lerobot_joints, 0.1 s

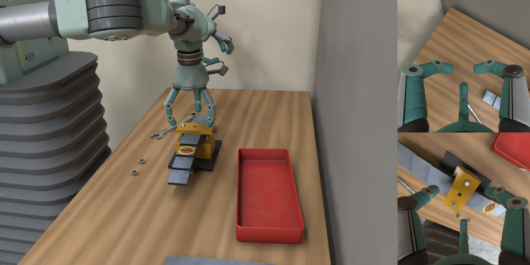R joints 98 2 -107 88 -106 85 -32, 468 75 964, 0 3 -100, 2 -100 -3, 95, tips 0 -59 147, 46 27 147, -47 27 147. L joints 93 75 -96 128 -158 95 -1, 497 419 1039, 57 25 -78, 75 -55 37, 41, tips 0 28 133, 25 -14 133, -25 -14 133. Torso joints 413. Base. Camera 698 -824 1368, -21 87 -44, 98 21 -4
{"right_j1.pos": 97.6, "right_j2.pos": 1.6, "right_j3.pos": -107.2, "right_j4.pos": 87.8, "right_j5.pos": -105.9, "right_j6.pos": 84.8, "right_j7.pos": -31.8, "right_grip.pos": 67, "right_thumb_x.pos": 0.0, "right_thumb_y.pos": -59.3, "right_thumb_z.pos": 146.7, "right_index_x.pos": 46.3, "right_index_y.pos": 26.8, "right_index_z.pos": 146.6, "right_middle_x.pos": -47.0, "right_middle_y.pos": 27.2, "right_middle_z.pos": 146.8, "left_j1.pos": 93.1, "left_j2.pos": 74.7, "left_j3.pos": -96.0, "left_j4.pos": 127.6, "left_j5.pos": -158.1, "left_j6.pos": 94.8, "left_j7.pos": -0.8, "left_grip.pos": 29, "left_thumb_x.pos": 0.0, "left_thumb_y.pos": 28.3, "left_thumb_z.pos": 132.8, "left_index_x.pos": 24.9, "left_index_y.pos": -14.3, "left_index_z.pos": 132.9, "left_middle_x.pos": -24.9, "left_middle_y.pos": -14.3, "left_middle_z.pos": 133.1, "t1.pos": 412.7, "forward.pos": 0.0, "left.pos": 0.0, "turn_left.pos": 0.0}

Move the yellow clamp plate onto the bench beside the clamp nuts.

{"right_j1.pos": 96.7, "right_j2.pos": 1.4, "right_j3.pos": -107.7, "right_j4.pos": 87.3, "right_j5.pos": -106.3, "right_j6.pos": 84.1, "right_j7.pos": -32.1, "right_grip.pos": 64, "right_thumb_x.pos": 0.0, "right_thumb_y.pos": -60.4, "right_thumb_z.pos": 146.7, "right_index_x.pos": 43.3, "right_index_y.pos": 24.8, "right_index_z.pos": 146.6, "right_middle_x.pos": -44.0, "right_middle_y.pos": 25.2, "right_middle_z.pos": 146.8, "left_j1.pos": 93.1, "left_j2.pos": 74.7, "left_j3.pos": -96.0, "left_j4.pos": 127.6, "left_j5.pos": -158.1, "left_j6.pos": 94.8, "left_j7.pos": -0.8, "left_grip.pos": 29, "left_thumb_x.pos": 0.0, "left_thumb_y.pos": 28.2, "left_thumb_z.pos": 132.5, "left_index_x.pos": 24.7, "left_index_y.pos": -14.2, "left_index_z.pos": 132.7, "left_middle_x.pos": -24.7, "left_middle_y.pos": -14.1, "left_middle_z.pos": 133.0, "t1.pos": 412.7, "forward.pos": 0.1, "left.pos": 0.0, "turn_left.pos": 0.0}
